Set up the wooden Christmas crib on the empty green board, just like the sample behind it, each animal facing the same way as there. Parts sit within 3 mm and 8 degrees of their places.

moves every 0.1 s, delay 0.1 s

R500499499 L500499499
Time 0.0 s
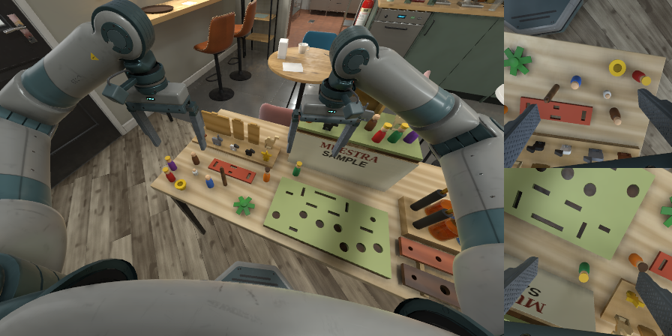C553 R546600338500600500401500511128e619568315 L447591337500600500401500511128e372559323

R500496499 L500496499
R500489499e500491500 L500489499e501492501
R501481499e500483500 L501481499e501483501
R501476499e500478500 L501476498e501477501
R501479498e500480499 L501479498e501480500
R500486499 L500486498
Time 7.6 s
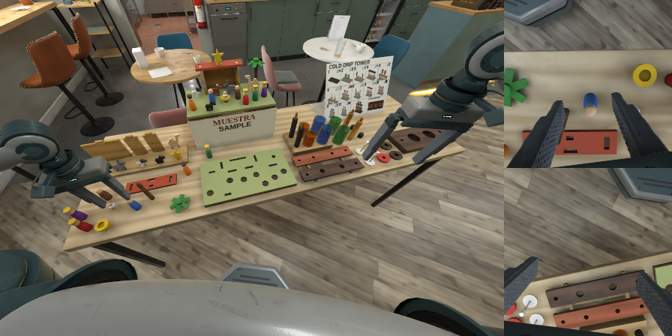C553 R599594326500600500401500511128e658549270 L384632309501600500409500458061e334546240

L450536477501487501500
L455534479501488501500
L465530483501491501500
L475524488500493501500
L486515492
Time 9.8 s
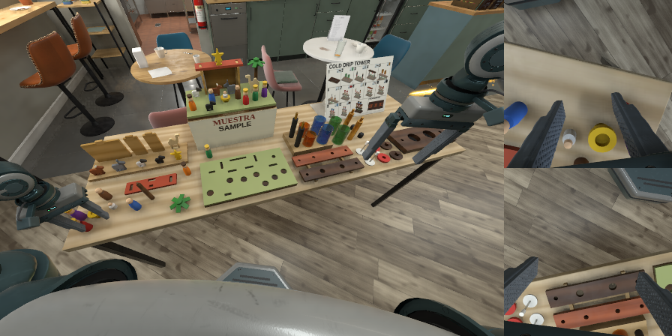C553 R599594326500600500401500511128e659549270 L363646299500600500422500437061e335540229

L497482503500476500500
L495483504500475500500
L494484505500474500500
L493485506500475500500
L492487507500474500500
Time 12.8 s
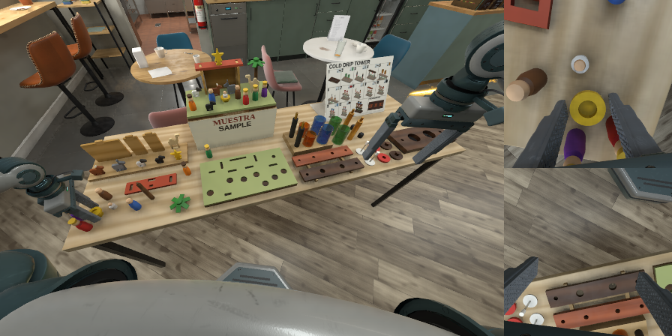C553 R599594326500600500401500511128e659549270 L350657311500600500558500418042e334547240

L501499500500500500490
L501492500500500500490
L501479500500500500490
L503462501
L508448505
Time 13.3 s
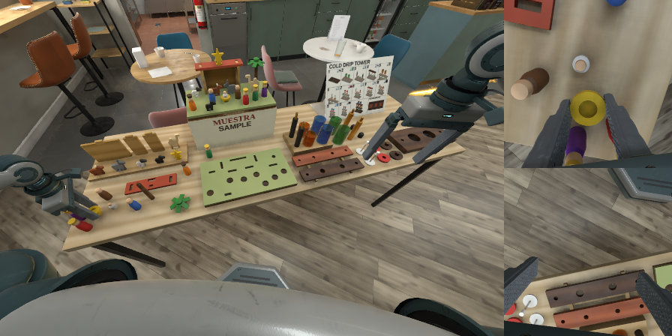C553 R599594326500600500401500511128e659549270 L351652312500600500558500418042e334545238

L518445513
L531453524
L543467534
L551481541
L554491544
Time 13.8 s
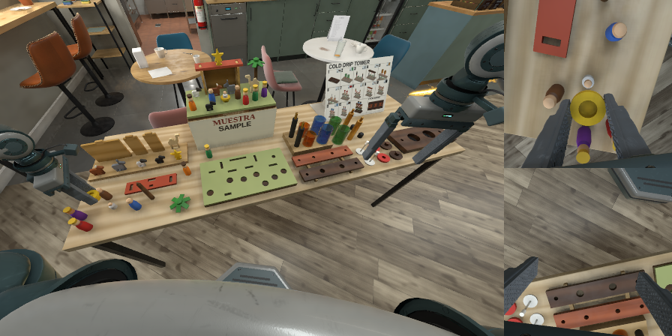C553 R599594327500600500401500511128e658549270 L363635322500600500558500418042e334547245

L556496545
L556498545
L556498545
L556499545e518521567
L556499545
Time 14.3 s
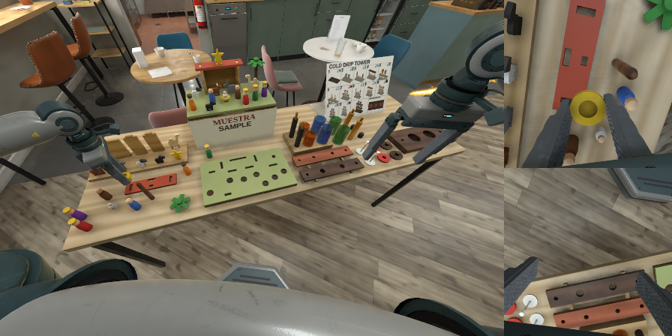C553 R599594326500600500401500511128e658549270 L385635340500600499558500418042e338557270

L557498545
L557498544
L559498541
L561499537
L564499530
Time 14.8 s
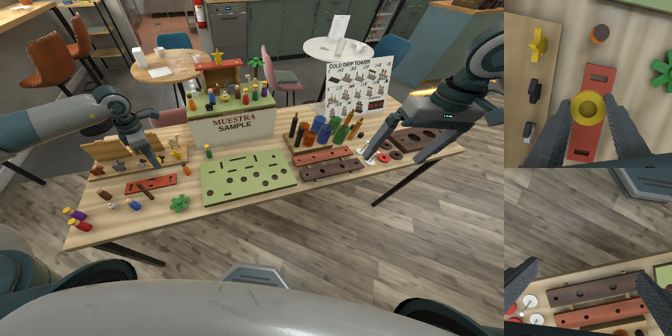C553 R599594326500600500401500511128e658549270 L408635358500600499558500418042e350564296

L567498524e541510554
L569498517e543508551
L571498510e543506547
L572499503
L571499495
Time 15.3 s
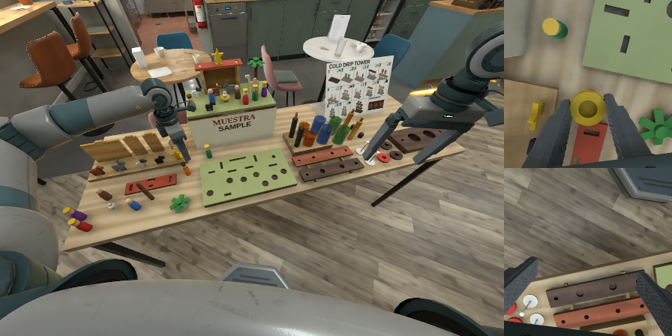C553 R599594326500600500401500511128e658549269 L436635365499600500558500418042e366568317

L571499488
L570499482
L569499478
L568499476
L567501475
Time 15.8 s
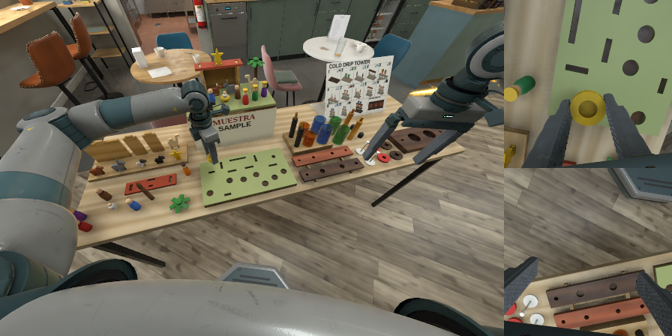C553 R599594326500600500401500511128e658549269 L465634359499600500558500418042e385572330

L566505475
L561514476
L552525479
L538532485
L523533491
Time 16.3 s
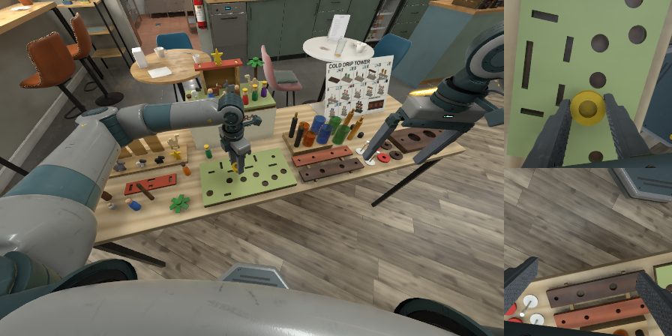C553 R599594326500600500401500511128e658549269 L488641350499600500558500418042e404578338

L511526495e510513500
hold
L500506498
L499501499
hold
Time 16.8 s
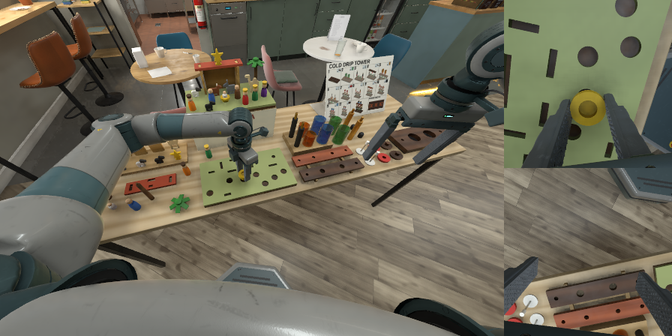C553 R599594326500600500401500511128e658549269 L491648349500600500558500418042e407582338

hold
hold
hold
L498499499
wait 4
L499501499
L499503500
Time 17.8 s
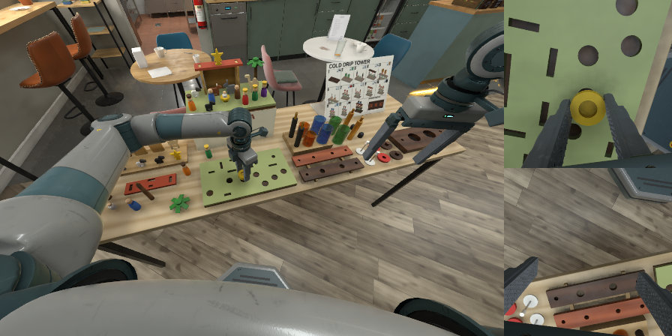C553 R599594326500600500401500511128e658549269 L491648349500600500558500418042e406582338

L499505500
L499506501
L499506501
L499505500501500499500
L499505500
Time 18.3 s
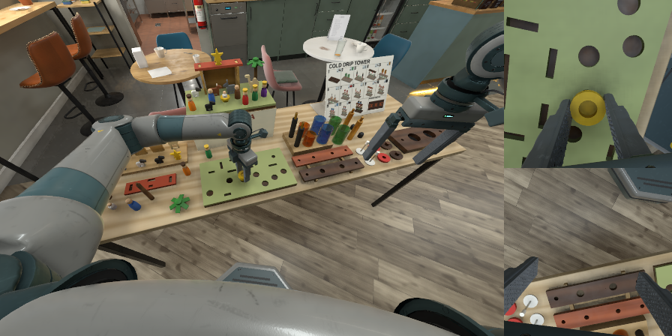C553 R599594326500600500401500511128e658549269 L491650349500600500558500418042e406583338

L499505499
L499506499
L499506499
L499506499
L499506499
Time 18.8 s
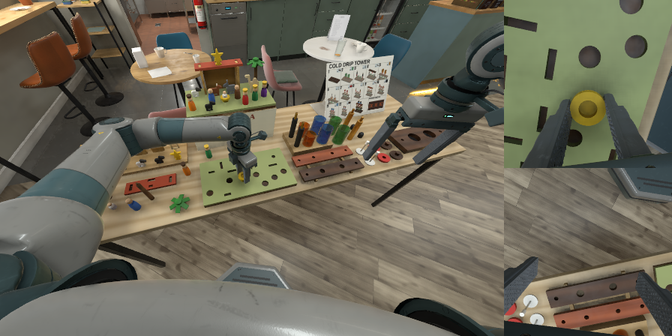C553 R599594326500600500401500511128e658549269 L490653349500600501558500418042e406585337

L499504500
L499502500500500500500
hold
hold
L499500499500500500514
